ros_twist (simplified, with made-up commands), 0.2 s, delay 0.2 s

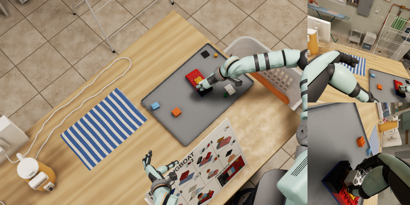R 529 -408 54, 36 -27 -89, 61 80 0, 25, tips 12 21 104, 20 58 105, 4 59 105. L 546 43 362, -15 -84 -53, -98 6 19, 81, tips 13 10 103, 18 -89 104, 3 -90 105. Base. Camera 355 363 1701, 20 -35 -92, -94 -34 -8

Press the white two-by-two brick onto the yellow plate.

right_twist: {linear: {x: 0.000, y: 0.000, z: -0.016}, angular: {x: 0.00, y: 0.00, z: 0.00}}
right_gripper: {position: 0.010}
right_thumb: {thumb_x: 0.000, thumb_y: 0.000, thumb_z: 0.000}
right_index: {index_x: 0.000, index_y: 0.000, index_z: 0.000}
right_middle: {middle_x: 0.000, middle_y: 0.000, middle_z: 0.000}
left_twist: {linear: {x: -0.001, y: 0.002, z: 0.000}, angular: {x: 0.00, y: 0.00, z: 0.00}}
left_gripper: {position: 0.081}
left_thumb: {thumb_x: 0.000, thumb_y: 0.000, thumb_z: 0.000}
left_index: {index_x: 0.000, index_y: 0.000, index_z: 0.000}
left_middle: {middle_x: 0.000, middle_y: 0.000, middle_z: 0.000}
cmd_vel: {linear: {x: 0.000, y: 0.000}, angular: {z: 0.00}}
